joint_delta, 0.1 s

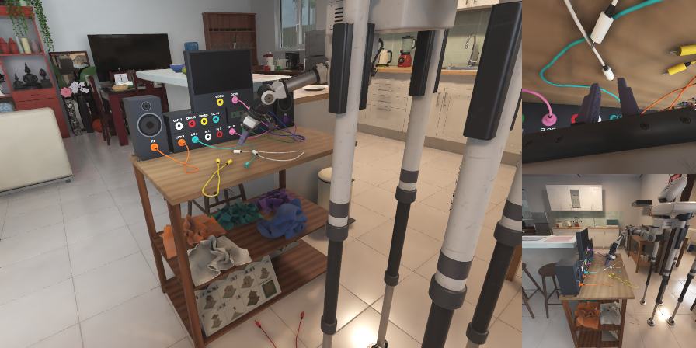R joints 60 95 -107 123 67 -46 33, 728 65 858, 41 32 -85, -63 78 -1, 26. Torso joints 658. Base. Camera -313 671 1209, 77 -51 -39, -57 -82 -5

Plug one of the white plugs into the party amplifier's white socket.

R500494490487511525451500 B500500500
